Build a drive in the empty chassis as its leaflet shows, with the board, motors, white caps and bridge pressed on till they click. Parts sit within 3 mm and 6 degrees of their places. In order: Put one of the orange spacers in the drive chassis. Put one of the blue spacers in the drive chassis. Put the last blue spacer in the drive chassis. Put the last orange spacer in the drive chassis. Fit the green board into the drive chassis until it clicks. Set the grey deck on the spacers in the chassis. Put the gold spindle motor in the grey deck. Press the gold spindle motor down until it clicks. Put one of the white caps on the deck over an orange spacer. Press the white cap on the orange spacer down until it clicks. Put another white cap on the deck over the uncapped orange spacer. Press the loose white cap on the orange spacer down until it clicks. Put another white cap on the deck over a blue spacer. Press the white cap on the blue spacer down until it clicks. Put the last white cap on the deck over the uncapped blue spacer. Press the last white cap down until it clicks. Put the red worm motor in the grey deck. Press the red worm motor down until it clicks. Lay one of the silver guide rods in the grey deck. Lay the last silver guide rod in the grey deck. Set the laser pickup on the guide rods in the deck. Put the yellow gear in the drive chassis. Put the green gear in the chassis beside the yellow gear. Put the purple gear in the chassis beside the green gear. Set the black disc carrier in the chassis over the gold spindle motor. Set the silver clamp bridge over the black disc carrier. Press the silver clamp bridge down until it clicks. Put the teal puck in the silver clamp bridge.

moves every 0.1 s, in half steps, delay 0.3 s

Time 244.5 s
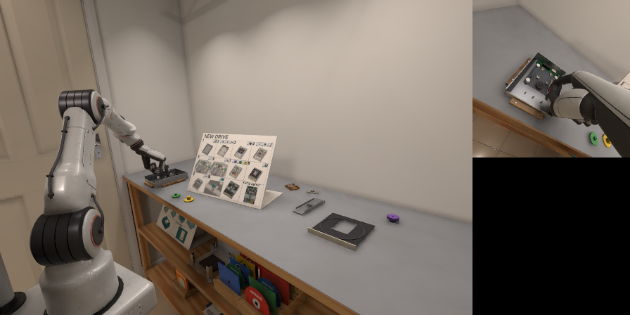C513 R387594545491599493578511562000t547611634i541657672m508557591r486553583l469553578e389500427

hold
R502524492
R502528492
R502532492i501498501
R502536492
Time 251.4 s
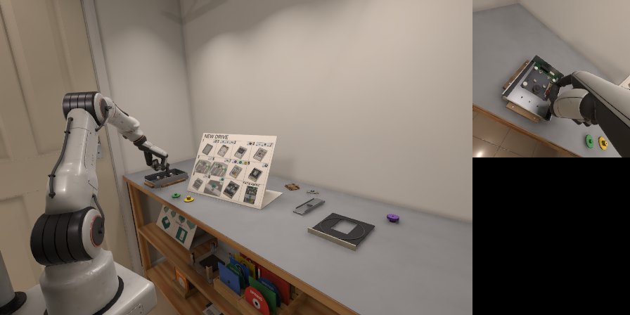C513 R389590546489599490577515562000t547611634i538648676m508557591r486553583l469553578e390501428

R502476499
R502474499
R500474498
R500478498
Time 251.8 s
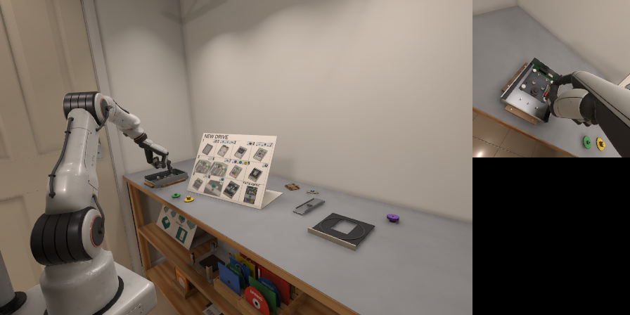C513 R390587547489599490577515562000t547611634i541656672m508557591r486553583l469553578e390501428

R501488496
hold
R500498498
hold
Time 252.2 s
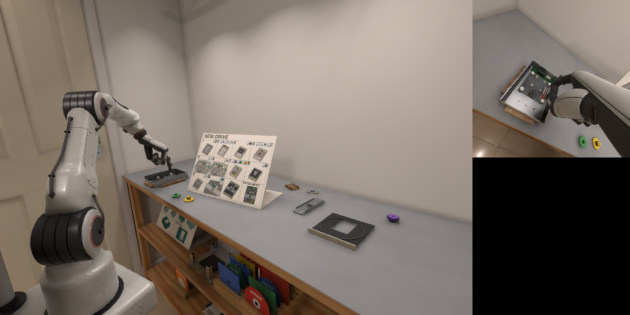C513 R390583547489599490577515562000t547611634i541656672m508557591r486553583l469553578e391500428

hold
Rt499491512i497499501m500500501
Rt495461534i490497502m501501505r500501502
Rt487420543i486494503m501503510r500501505l500501502
Rt482402529i488493503m501502509r500503508l501501504
Rt480418507i491495502m500504509r500502507
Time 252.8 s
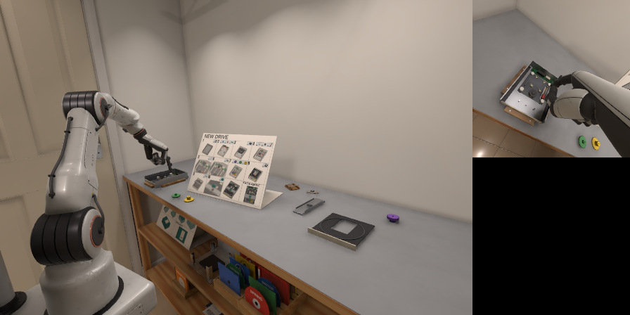C513 R390582547489599490577515562000t546605642i539656673m508557591r486553583l469553578e391500428

Rt487453496m500503506l501500502
Rt494479495r500501502l501500502
Rt498492498r500501502l501501502
Rt499504501i499497501l500502503
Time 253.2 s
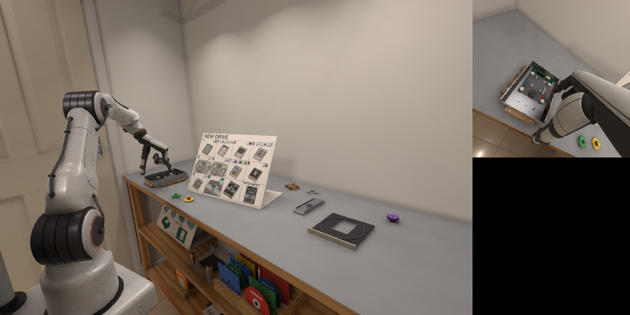C513 R390583547489599490577515562087t525497679i523649676m509561603r486556592l470554581e391500428

Rt499511501i499492502
Rt500513501i500489502
Rt500510500i500489501
Ri500490499
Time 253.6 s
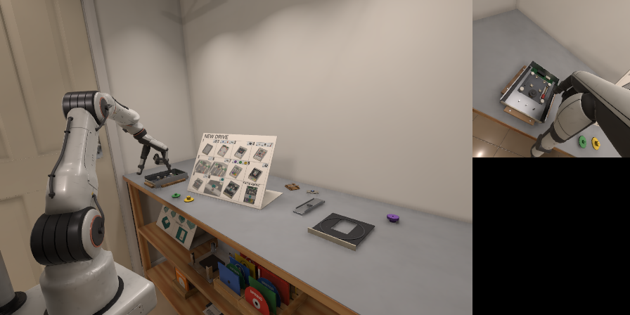C513 R390582547489599490577515562095t521488676i521646677m509562606r486557594l470555584e391500428

Rt500501498i500490499
Rt500502498i500490500
Rt500508499i500488500
Rt500511500i500487500
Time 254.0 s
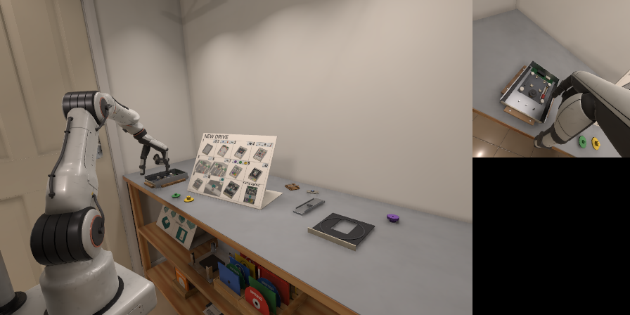C513 R390583547489599490577515562074t521501678i521630678m509562606r486557594l470556585e391500428

Rt500512500i500488500
Rt500512500i500488500
Rt500511500i500488500
Rt500510500i500488500
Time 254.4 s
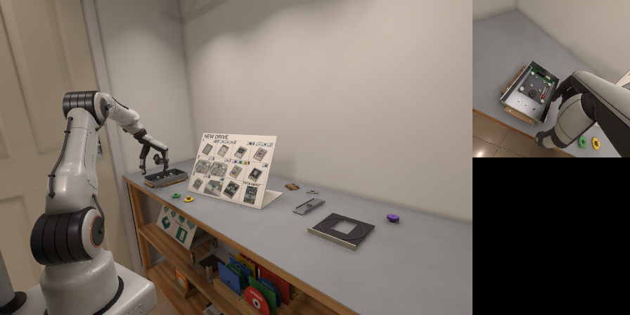C513 R390583547489599490577515562060t521508676i521617678m509562606r486557594l470556585e391500428

Rt500510500i500488500
Rt500510500i500488500
Rt500511500i500493500
Rt500511500i500494500
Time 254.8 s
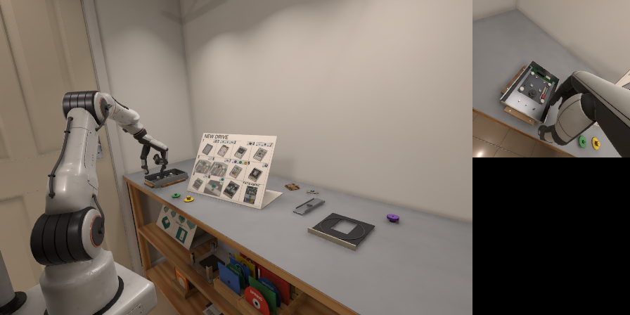C513 R390583547489599490577515562036t521524677i521600678m509562605r486557594l470556585e391500428

Rt500511500i500496500
Rt500500499i500498500
Rt500503499i500494499m500500498r500500498l500500498
Rt500502500i500499500m500499500r499500500l501500500
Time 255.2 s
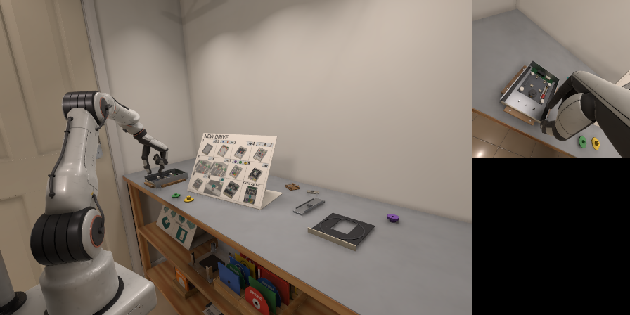C513 R390583547489599490577515562017t521538677i522590678m509562606r486557594l470556585e391500428

Rm500500501
Rt500503500m500500501r500500501l500500501
Rt500501500i500499500
Rt500505499i500494498m500500497r500501497l500500498
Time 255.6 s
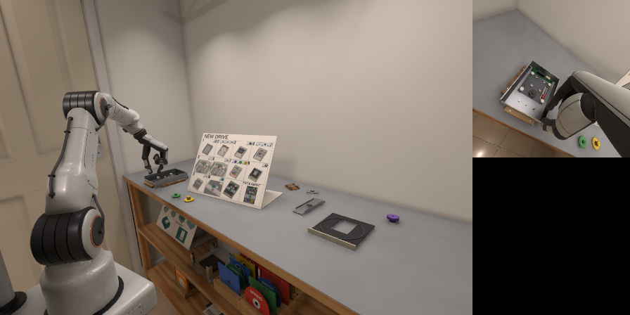C513 R390583547489599490577515562011t521542676i522586678m509561605r486557594l470556584e391500428

R504496501t499500500i500500499m500501500r500500499l501500500
R507496504502500500500t500501500i500503500m500500501r500500501
R509496506t500500501
R508498508502498500500
R510498511504498499500
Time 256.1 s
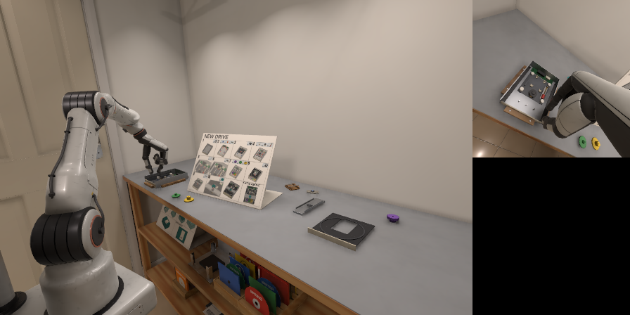C513 R390582547489599490577515562006t521545676i523583677m509562604r486557592l470556584e391501428

R510498509
R510498509
R510498509502500500500
R510500509504498501500
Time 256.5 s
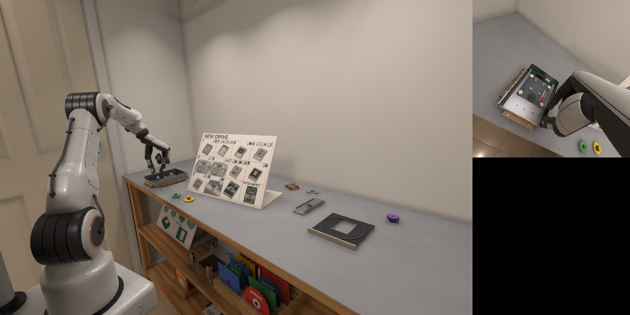C513 R392582550489599492577514563008t521545677i522587678m509562606r486557594l470556585e391501429

R510500509
R510500509504500501500
R510500511504500501500
R510500509
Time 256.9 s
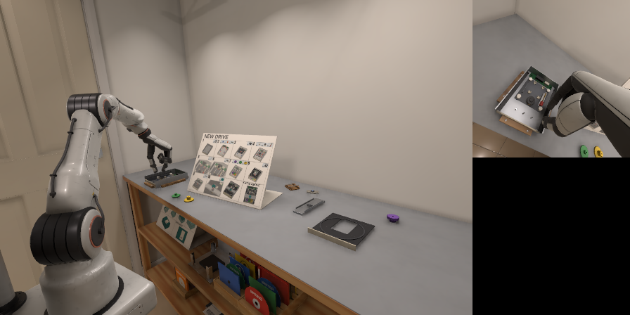C513 R394583552489599493576513563008t521545677i522587678m509562606r486557594l470556585e392502430

R510500509502498500500
R510500509504498501500
R508502508
R508502508504500499500
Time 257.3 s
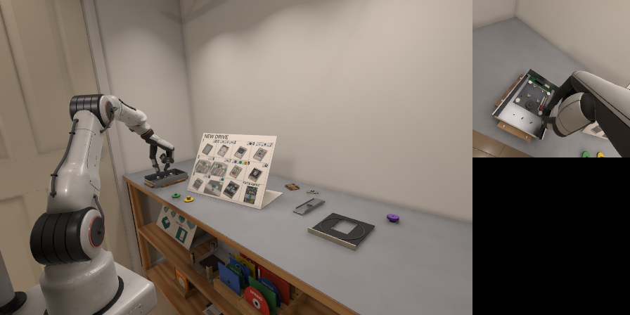C513 R396583555489599495576512564008t521545677i522587678m509562606r486557594l470556585e393503431

R510502509
R510502509
R510504509504498501500
R510504509
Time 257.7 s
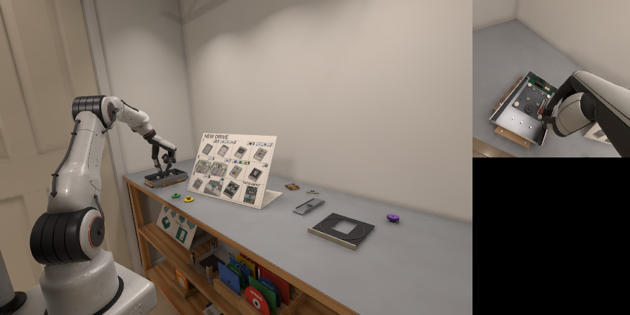C513 R398584558489599497575511565008t521545677i522587678m509562606r486557594l470556585e393504432

R509504506
R508504508502500500500
R508506508504500501500
R509506506
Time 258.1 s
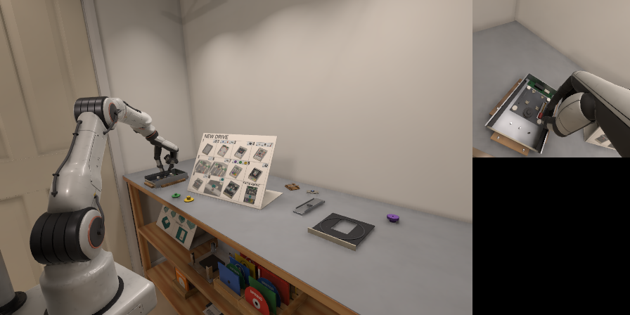C513 R400585560488599498575510566008t521545677i522587678m509562606r486557594l470556585e394505433

R507508504
R507508506502500499500
R505510503
R504508501502500500500
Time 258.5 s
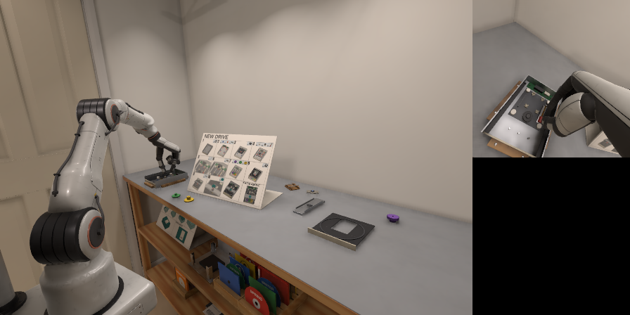C513 R402587562488599500575509566008t521545677i522587678m509562606r486557594l470556585e395506435

R504506501
R504504501
R502504499
R500504498
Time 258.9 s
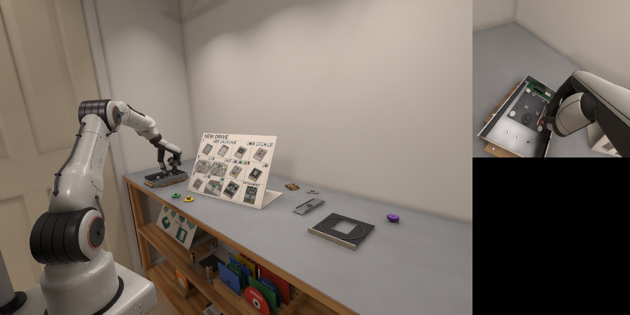C513 R403590564488599500575508566008t521545677i522587678m509562606r486557594l470556585e395507436

R500504498
R500504498
R501502496
R501502496
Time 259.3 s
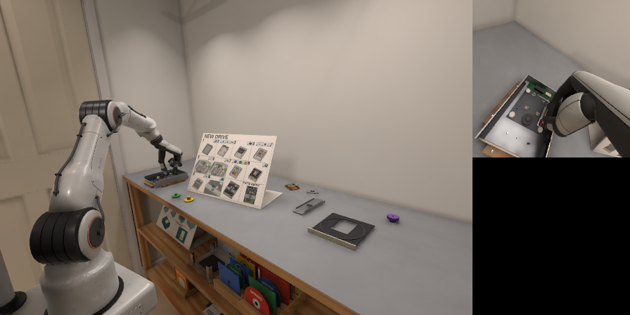C513 R403591564488599501575508566008t521545677i522587678m509562606r486557594l470556585e396507436

R500500498
R500500498
hold
hold
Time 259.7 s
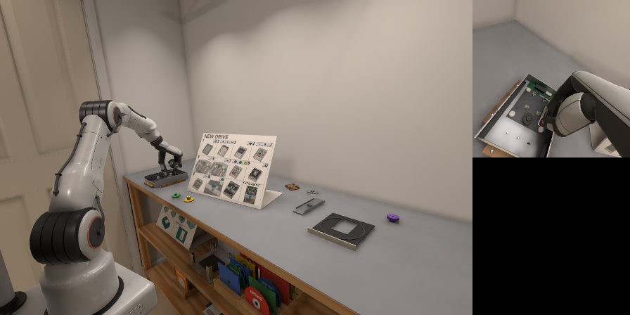C513 R403592564488599501575508566008t521545677i522587678m509562606r486557594l470556585e395507436

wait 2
R500498498
R499500498502498500500
R499502498
R501504496
R501504496
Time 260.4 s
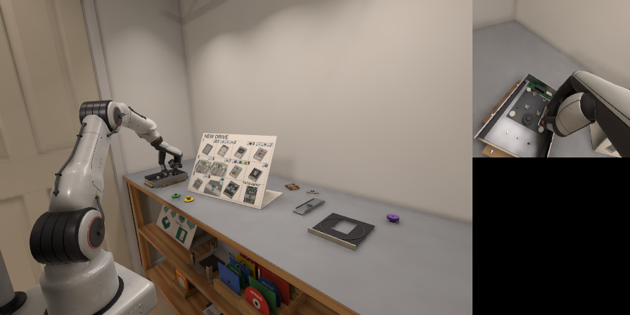C513 R403593564488599501575508566008t521545677i522587678m509562606r486557594l470556585e395507436

R500502498
hold
hold
hold
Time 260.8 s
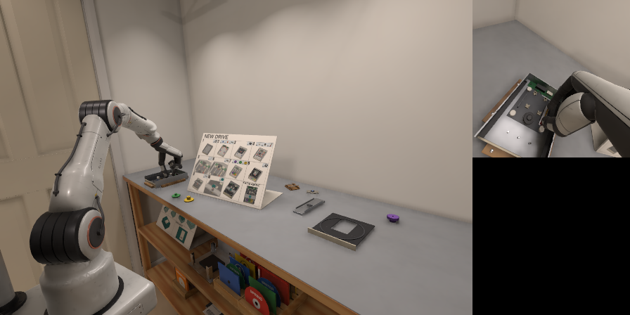C513 R403594564488599501574508567008t521545677i522587678m509562606r486557594l470556585e396507436

R502498499
R502500499
R504500501
R504498501
hold
R502498499
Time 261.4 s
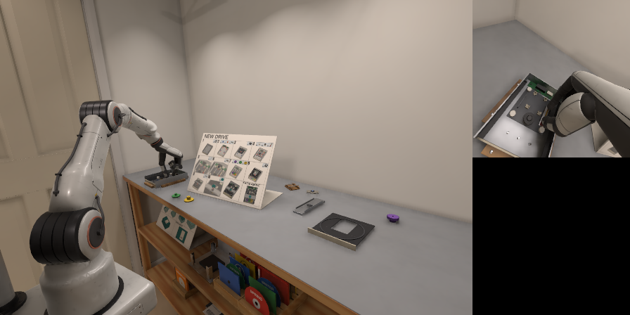C513 R403594564488599501574508567008t521545677i522587678m509562606r486557594l470556585e396507436

hold
hold
hold
R502500499
R502500500t500501499
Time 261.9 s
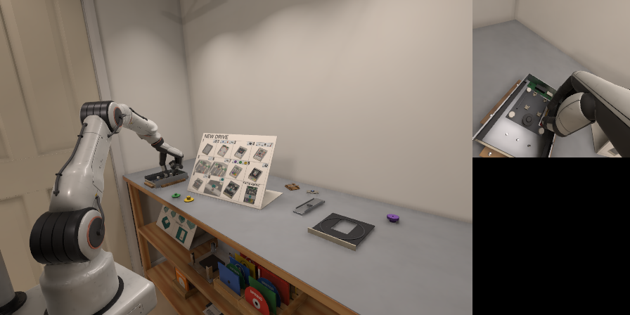C513 R404594565488599501574508567008t521545677i522587678m509562606r486557594l470556585e396508437

hold
R500500498
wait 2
Rt500501500
R500502498
R500506498
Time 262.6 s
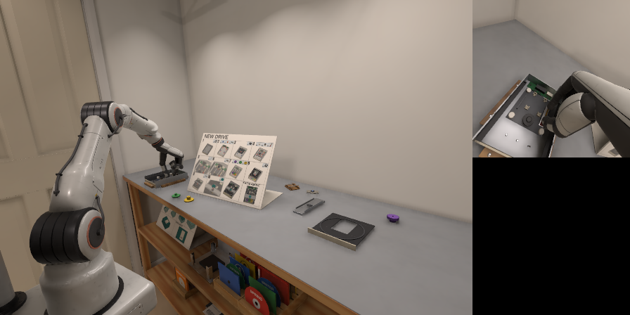C513 R404594565488599501574508567008t521545676i522587678m509562606r486557594l470556585e396508437

R500510498
R501516496
R501520496t500502501
R501524496
R501526496
R503528497
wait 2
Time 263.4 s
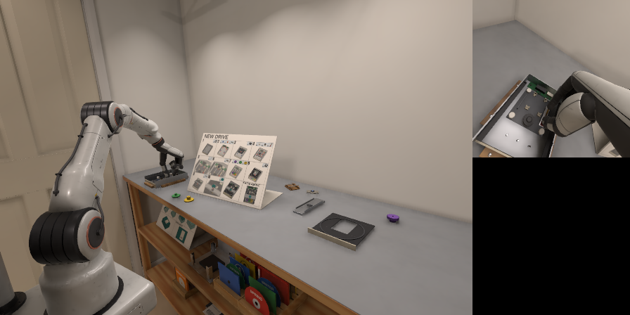C513 R404594565487599502574509567008t521546677i522587678m509562606r486557594l470556585e396508437

R501528496
R501524496t501501500
R501518496
R501510496t501501499
R501504496
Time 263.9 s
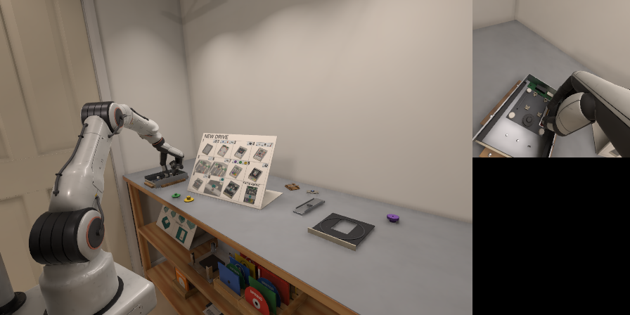C513 R404594565487599501574509567008t521546677i522587678m509562606r486557594l470556585e396509437

R500498498t500500499
R500490498
R500484498
R501478496t500500501
R501472496
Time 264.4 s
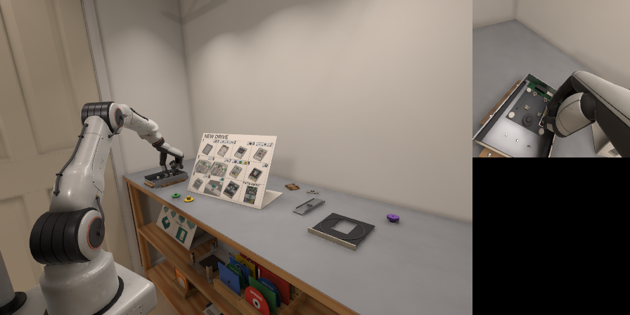C513 R404594565487599501574509567008t522546676i522587678m509562606r486557594l470556585e396508437

R500460498
R500458498
R500464498
R500478498
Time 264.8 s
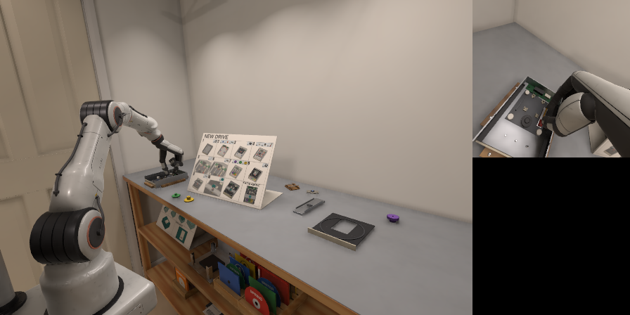C513 R404590565488599501574508567008t522546677i522587678m509562606r486557594l470556585e396507436

hold
hold
hold
B504499500
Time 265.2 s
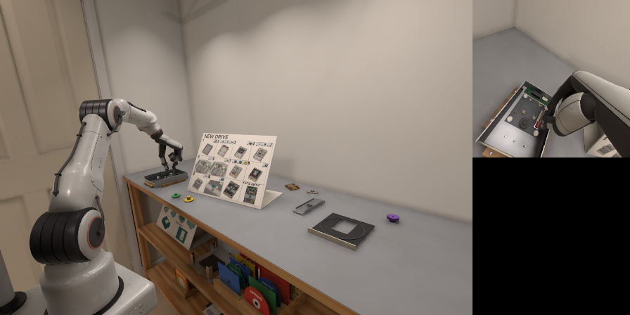C513 R404583565488599501574508567008t522546677i522587678m509562606r486557594l470556585e396507436

B516495500
B531491500
B541488500
B541488500
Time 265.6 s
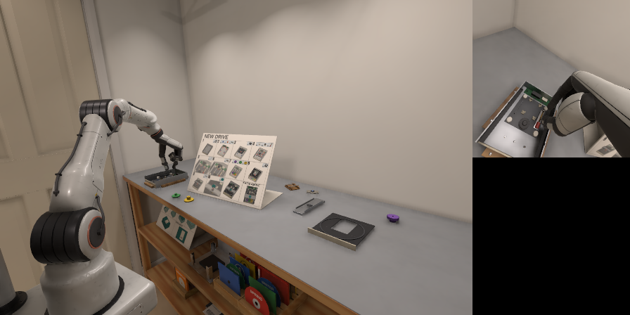C513 R404583566488599501574508567008t522546677i522587678m509562606r486557594l470556585e396507436

R499498498 B532491501
B516495500
hold
hold
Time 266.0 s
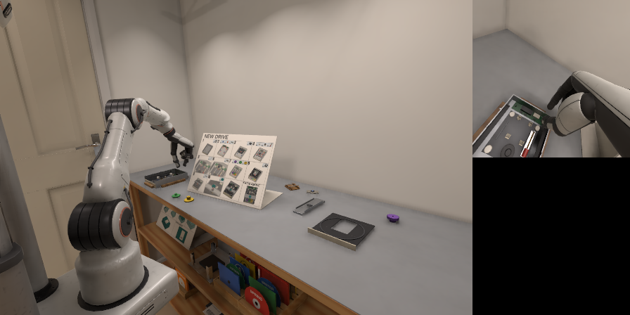C513 R419584578488599501574508567008t522546677i522587678m509562606r486557594l470556585e409507446

hold
hold
hold
hold
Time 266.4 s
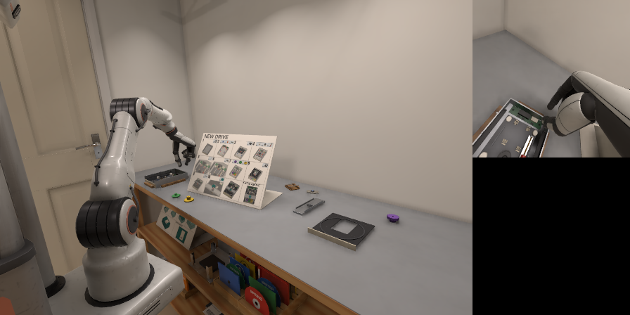C513 R419583578488599501574508567008t522546677i522587678m509562606r486557594l470556585e412506449

hold
Rt502501500i499504501
Rt532508498i499523503m499497513r500499505
Rt561538482i502566494m497531558r499504535l500498512
Rt564562460i509596472m495603567r493553573l491520550
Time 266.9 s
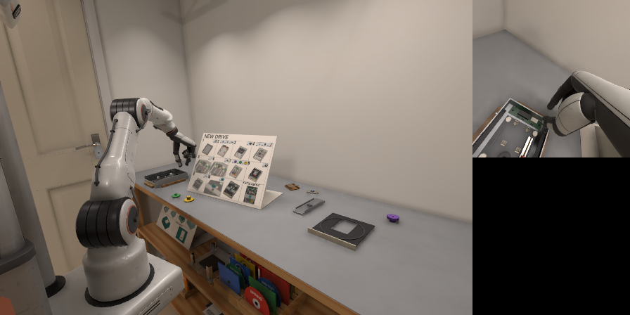C513 R420584579488599501574508567008t522546677i522587678m509562606r486557594l470556585e412507449

Rt533576443i512579463m497645522r489628550l476577558
Rt494566446i512544469m501610481r491632506l471613519
Rt483538468i508516485m502547474r497580474l482591483
Rt488515488i504504496m501510492r501520487l497539478
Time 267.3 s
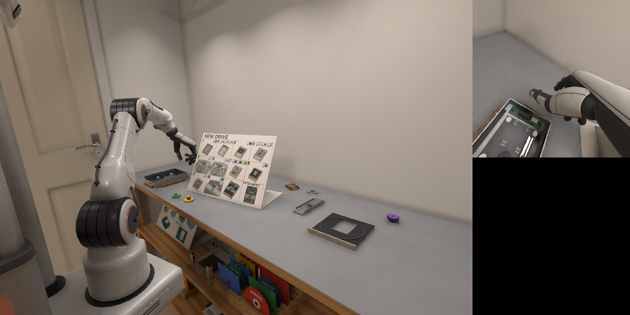C513 R420584579488599501574508567037t593595648i527675663m504633680r481587660l468564624e412507449

Rt498497505i502492508m500476516r501496503l501508492
Rt494485518i503476521m501405525r503447524l503479515
Rt482476524i503469523m501357476r508378501l514418520
Rt466476519i502468520m501389424r509372437l524387477
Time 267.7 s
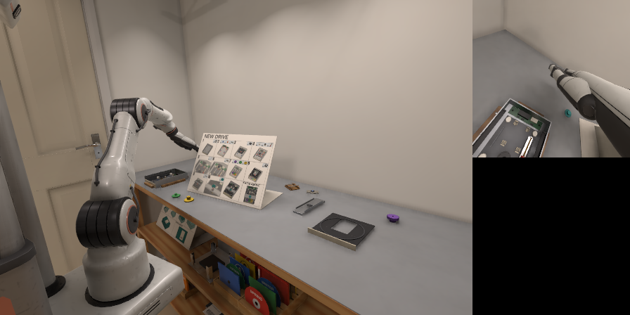C513 R420583579488599501574508567037t582646606i538700642m506709653r476696648l443671625e412507449

Rt466486510m501452421r506424417l520417438
Rl514472439
Rt488490494i500496502m500500488
Rt501494497m500501496r500502493l501501491
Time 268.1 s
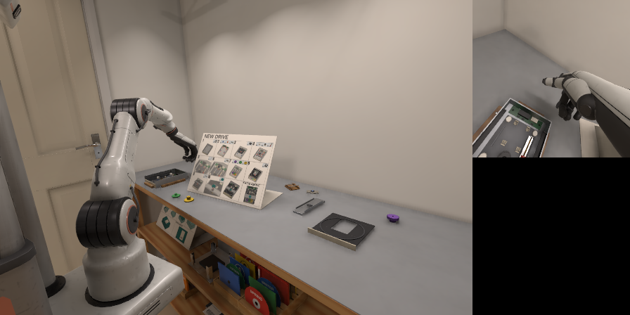C513 R420584579488599501574508567000t569618636i541663669m507558614r485554619l461562624e412507449

R500492498t500497499r500502494
R502478499t500497500r500500497
R507458497r500501499
R513438497
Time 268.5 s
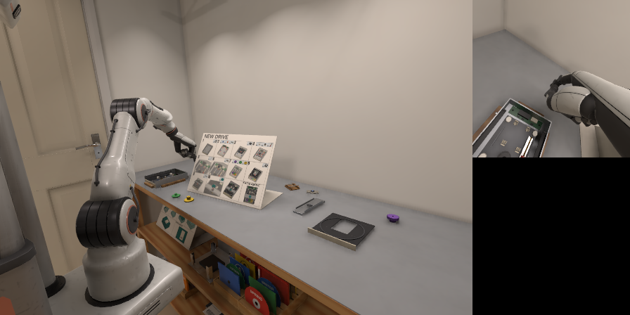C513 R420584579488599501574508567000t547614634i541657672m508557591r486553586l469553578e412507449

R523420497
R543406494
R561400486500498500500
R575404477500494500500
